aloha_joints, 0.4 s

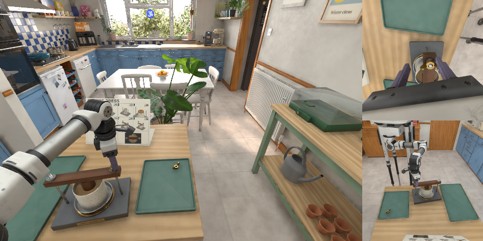R joints -85 97 84 93 82 96 50, 668 329 226, 0 0 -100, -86 -52 0, 66. Torso joints 678. Base. Camera 259 11 692, 84 11 -53, 13 -99 0
[-1.477, 1.700, 1.463, 1.624, 1.437, 1.668, 0.865, 0.60, 0.678, 0.000, 0.000, 0.000]

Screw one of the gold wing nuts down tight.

[-1.525, 1.697, 1.458, 1.693, 1.428, 1.669, 0.844, 0.60, 0.678, 0.000, 0.000, 0.000]
